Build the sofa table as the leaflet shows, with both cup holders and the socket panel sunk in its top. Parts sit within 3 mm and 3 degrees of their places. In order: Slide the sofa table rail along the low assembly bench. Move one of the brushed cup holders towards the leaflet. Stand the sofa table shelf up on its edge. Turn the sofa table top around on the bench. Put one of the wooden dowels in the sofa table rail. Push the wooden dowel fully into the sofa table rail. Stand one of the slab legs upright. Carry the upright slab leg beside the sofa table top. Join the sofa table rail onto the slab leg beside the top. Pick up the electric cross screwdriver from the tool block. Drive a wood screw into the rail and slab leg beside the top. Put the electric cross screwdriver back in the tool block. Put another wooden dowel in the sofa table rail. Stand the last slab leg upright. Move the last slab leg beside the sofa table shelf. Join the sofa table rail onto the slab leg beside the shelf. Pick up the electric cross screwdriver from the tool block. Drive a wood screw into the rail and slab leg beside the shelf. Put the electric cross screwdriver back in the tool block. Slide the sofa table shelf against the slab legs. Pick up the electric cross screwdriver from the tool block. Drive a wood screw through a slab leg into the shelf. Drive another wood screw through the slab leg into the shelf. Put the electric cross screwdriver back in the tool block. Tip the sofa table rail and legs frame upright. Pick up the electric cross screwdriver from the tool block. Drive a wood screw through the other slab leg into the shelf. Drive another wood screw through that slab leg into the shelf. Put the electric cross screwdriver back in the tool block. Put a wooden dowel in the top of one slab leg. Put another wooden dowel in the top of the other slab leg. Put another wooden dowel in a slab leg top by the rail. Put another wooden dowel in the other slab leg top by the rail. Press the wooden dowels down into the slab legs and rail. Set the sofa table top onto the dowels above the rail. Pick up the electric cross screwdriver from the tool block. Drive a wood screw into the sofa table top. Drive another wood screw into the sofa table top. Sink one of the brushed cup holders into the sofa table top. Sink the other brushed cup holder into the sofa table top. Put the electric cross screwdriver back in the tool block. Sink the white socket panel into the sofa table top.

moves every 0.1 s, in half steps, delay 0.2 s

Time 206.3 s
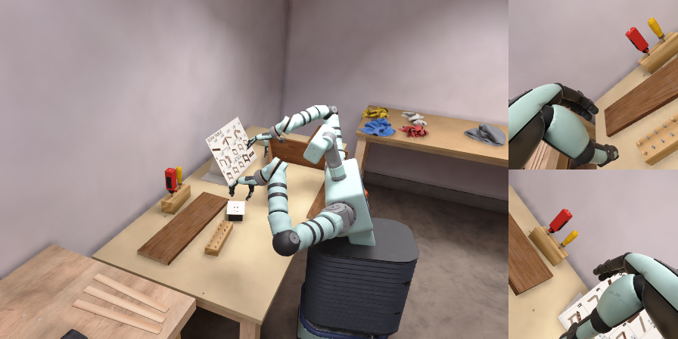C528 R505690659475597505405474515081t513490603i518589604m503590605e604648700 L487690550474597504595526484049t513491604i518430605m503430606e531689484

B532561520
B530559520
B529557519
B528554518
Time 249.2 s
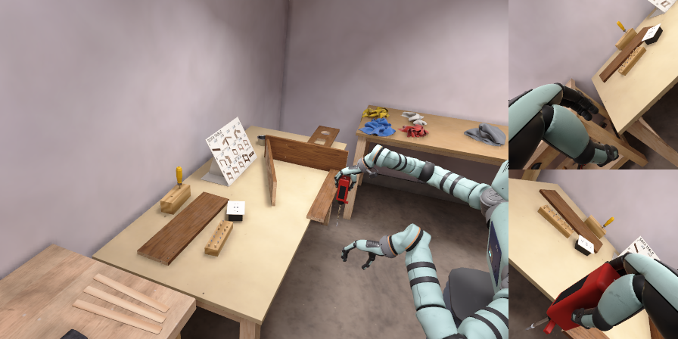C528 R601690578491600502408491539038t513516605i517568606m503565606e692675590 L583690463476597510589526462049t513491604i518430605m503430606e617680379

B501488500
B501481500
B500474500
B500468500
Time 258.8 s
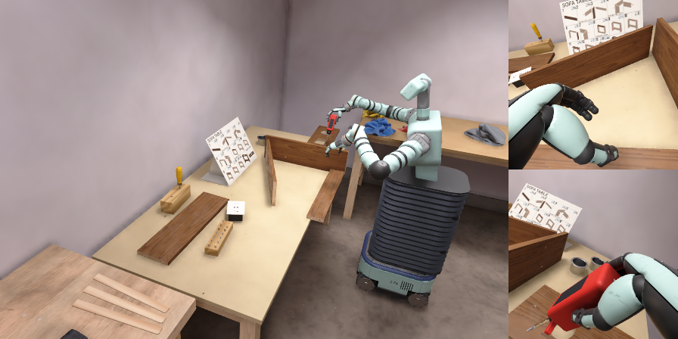C528 R637702811467587463409480535038t512516605i517567606m503565606e742691836 L616707696510586549598482511049t513491604i518430605m503430606e648684605

R525522493484496512500 L519526487518478478500
R523524493481494513500 L520526490518480478500
R524524491481494513500 L520526490520480477500
R524524491483496513500 L519526487520478477500e527524481
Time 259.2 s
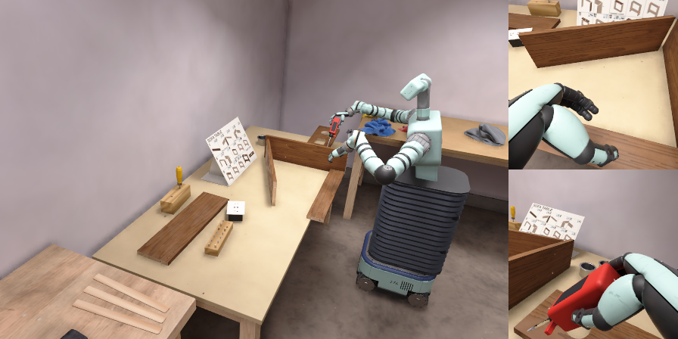C528 R642708809460578451409476535038t512516605i517567606m503564606e752697835 L620713694515575564590463523049t513491604i518430605m503430606e653686600

R524526491483496513500 L519524487520478477500
R524528491482494511500 L521526488520480477500
R524526491482494511500 L521526488519480479500
R524528491483496513500 L521526488518478478500
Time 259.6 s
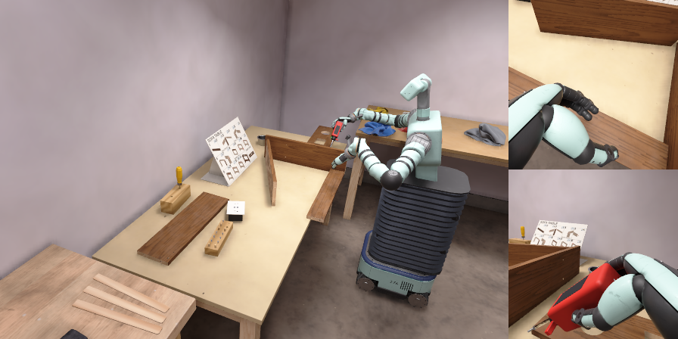C528 R647714807455566439411471535038t512516605i517567606m503564605e759706831 L624719692515561577577444529049t513491604i518430605m503430606e660690595

R524530491483496513500 L520526490518478476500
R524530491481494513500 L520526490520478477500
R524530491481494513500 L521528488520478477500e541538490
R524530491483496513500 L521528488520480477500
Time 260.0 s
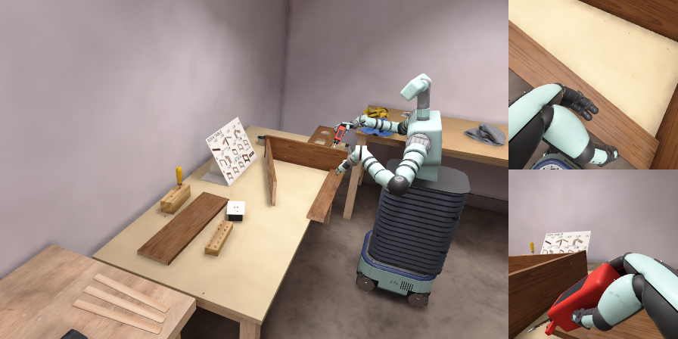C528 R652721805452552430412468536038t512516605i517567606m503564605e765717824 L628725690511547588560427531049t513491604i518430605m503430606e667695591

R522532490483496513500 L520526490519480479500
R522534490483494513500 L522526490519478479500
R522534490483494513500 L522526490520478477500
R522532490481494513500 L522526490518480476500
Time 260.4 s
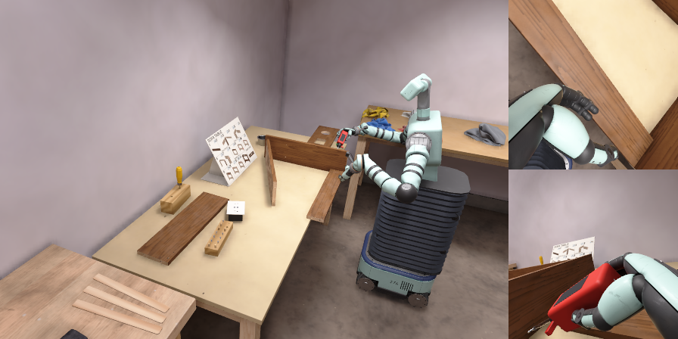C528 R656728803450537422415464537038t512516605i517567606m503564605e768730812 L632731688503531595541413527049t513491604i518430605m503430606e677703589

R522534490482494511500 L522526490518480476500
R522536490484496512500 L521526492519478479500
R522536490483496513500 L521526492519478479500
R519536494484494512500 L520530492518480478500
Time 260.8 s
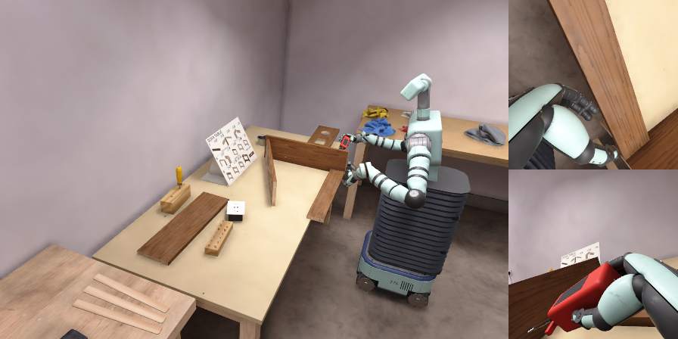C528 R661736801451521416417461539038t512516605i517567606m503564605e768738800 L636737686491517598521404518049t513491604i518430605m503430606e688709588

R512540495484494510500e473518466 L514538494517482480500e546534513
R500544500487496508500e458518467 L505546497513486485500e537538521
R490544505492498506500e449514475 L497552503509490490500
R483542507497498503500e447510483 L489552507504494493500
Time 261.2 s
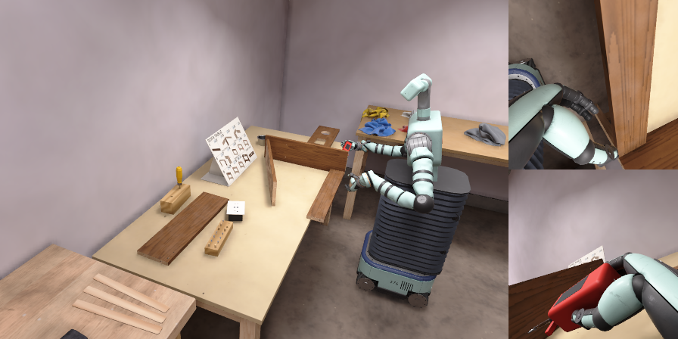C528 R665745800453506412419458541038t512516605i517567606m503564605e765743792 L639744685477505597503400506049t513491604i518430605m503430606e699716589

R481534506497498501500e451506488 L483546507501496496500
R486520504e465502493 L484532505
R493510502e478500495 L488516505500500500500
Rt503526493m501486496 L495504503
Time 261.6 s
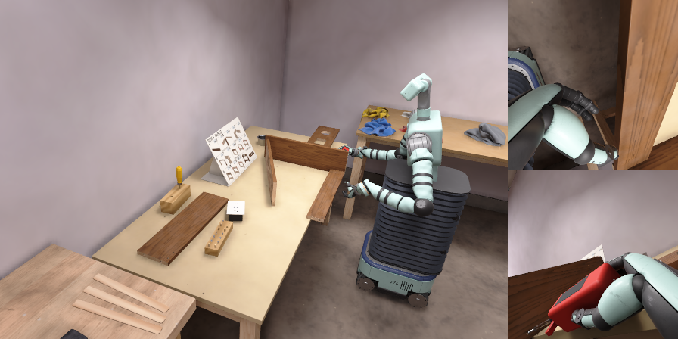C528 R662754801454500411420457542038t512516605i517567606m503564605e754746787 L636756686472502596497400501049t513491604i518430605m503430606e702723594

hold
R500496500
R500496500
hold
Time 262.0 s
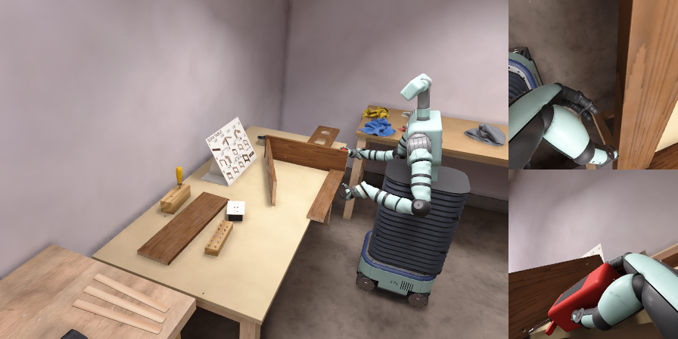C528 R661756801454500411420458542037t513516605i517567606m503564605e751746787 L635759687472502596497400501049t513491604i518430605m503430606e701725596

hold
R502496501
L502498501
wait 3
L496496501
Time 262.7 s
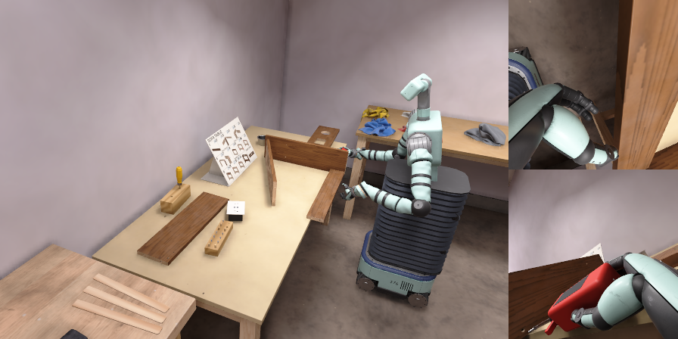C528 R660756802454500411420458542037t513516605i517567606m503564605e751746787 L635759687472502596497400501049t513491604i518430605m503430606e701725596

L488496505
L480498510
L472500514
L468498515
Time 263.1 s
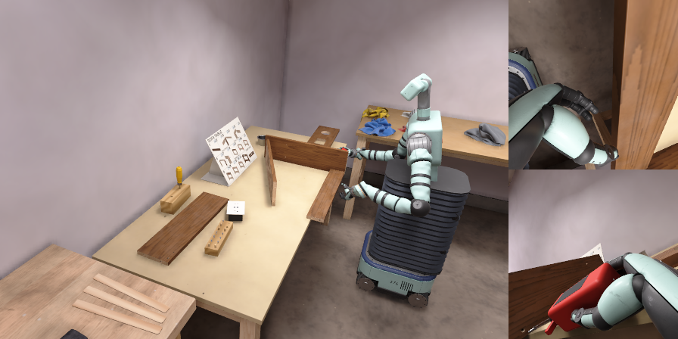C528 R660756802454500411420458542037t513516605i517567606m503564605e751746787 L633759688472502596497400501049t513491604i518430605m503430606e699725596

L470498514
L478498510
L486498506
hold
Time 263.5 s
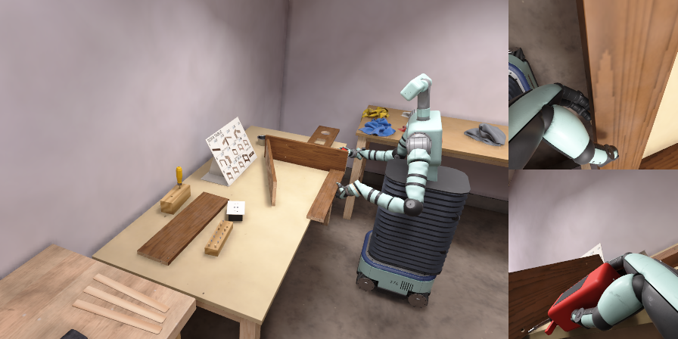C528 R660756802454500411420458542037t513516605i517567606m503564605e751746787 L626759691472502596497400501049t513491604i518430605m503430606e692727600

hold
hold
Lt500494500i500505500m500506500
Rt501526493
Li500505500m500506500
